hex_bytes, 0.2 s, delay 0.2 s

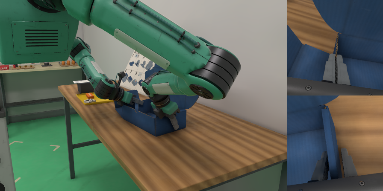R 121 365 943, 39 87 29, 58 1 -81, 24. L -17 324 1143, 74 44 52, 57 0 -82, 2. Base. Camera 392, 0 25 97, 100 0 0

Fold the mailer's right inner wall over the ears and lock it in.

800800800800800800EAE800800800800800800FFF800800800
